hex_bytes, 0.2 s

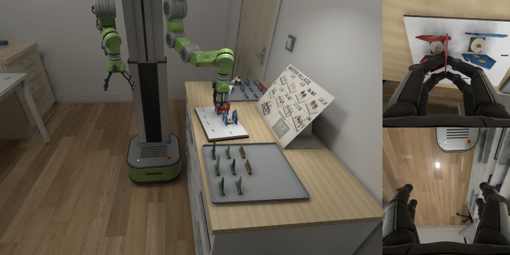R -379 517 1129, 0 100 0, 99 0 11, 126, tips 18 -74 147, 18 74 147, -18 74 147, -18 -74 147. L 167 577 1057, -1 100 2, 23 2 -97, 0, tips 18 5 145, 18 -7 146, -18 -5 146, -18 4 146. Base. Camera 1524, 1 57 82, 100 -3 0

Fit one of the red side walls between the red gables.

800800800800800800000800800800800800800800800800800800800800802861800800800FFF800800800800800800800800800800800800800800800
